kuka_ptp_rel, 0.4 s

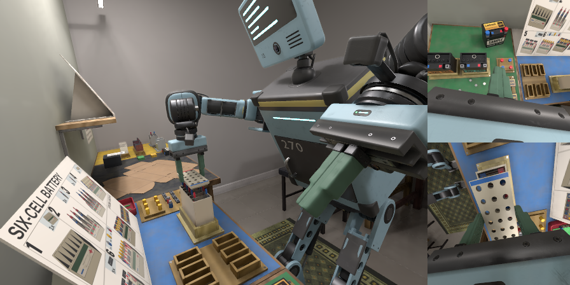R joints 130 30 -96 102 -79 88 -19, 485 -113 170, -1 0 -100, 100 0 -1, 59. L joints 142 82 -95 128 80 -66 36, 496 342 284, 69 -17 -70, -24 -97 0, 0. Torso joints 407. Base. Camera 675 485 408, -41 -88 -22, -89 44 -10

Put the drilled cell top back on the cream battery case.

R: PTP_REL {A1 -1.67, A2 -1.87, A3 -0.67, A4 -1.06, A5 -1.55, A6 -1.32, A7 0.74}
R: GRIP(49.6)
L: PTP_REL {A1 -0.06, A2 0.10, A3 -0.02, A4 -0.06, A5 0.03, A6 0.10, A7 -0.15}
L: GRIP(0.5)
